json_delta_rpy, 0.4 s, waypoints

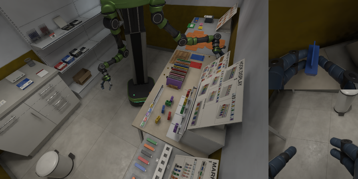R 430 -399 -8, 60 -22 -77, -34 -94 1, 64, tips 0 -41 145, 12 40 146, -12 40 146. L 337 867 105, 60 41 -68, 57 -82 1, 14, tips 0 15 145, 12 -16 147, -12 -17 146. Base. Camera 1328 -20 996, -64 -5 -77, 6 99 -12

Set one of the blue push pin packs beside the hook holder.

{"right": {"position": {"x": -0.2, "y": -0.2, "z": 0.0}, "rotation": {"roll": 0.1, "pitch": 0.0, "yaw": 0.0}, "thumb": {"thumb_x": 0.0, "thumb_y": -0.3, "thumb_z": 0.0}, "index": {"index_x": 0.0, "index_y": 0.3, "index_z": 0.0}, "middle": {"middle_x": 0.0, "middle_y": 0.4, "middle_z": 0.0}}, "left": {"position": {"x": -31.9, "y": -84.9, "z": 64.4}, "rotation": {"roll": 0.2, "pitch": -11.3, "yaw": 5.5}, "grip": 0.00, "thumb": {"thumb_x": 0.0, "thumb_y": -14.7, "thumb_z": -6.2}, "index": {"index_x": 0.0, "index_y": 13.3, "index_z": -4.7}, "middle": {"middle_x": 0.0, "middle_y": 11.2, "middle_z": -4.1}}}
